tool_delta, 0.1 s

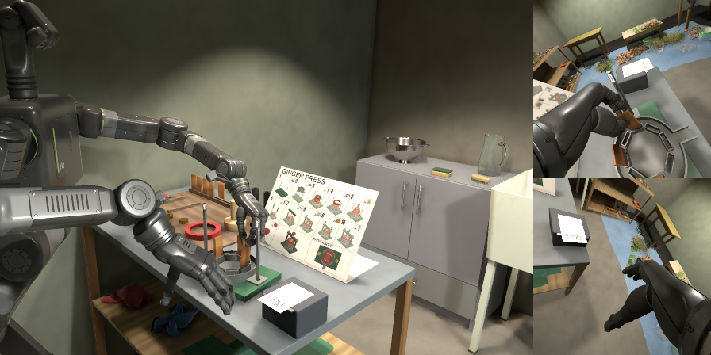R -125 444 703, 0 100 0, 100 0 -4, 96, tips 15 -12 123, 21 106 124, 4 106 125, -13 107 122, -28 104 102. L -48 509 1105, -11 95 -29, -80 9 60, 3, tips 15 -36 124, 24 -55 125, 6 -54 125, -10 -42 56, -22 -41 51. Base. Camera 1434, 0 28 96, 100 -1 0

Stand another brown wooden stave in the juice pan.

R500500500500500500500t500500500 L501501502501497501497t502481492i498510496m500510495r499500501l501501501 B500500500
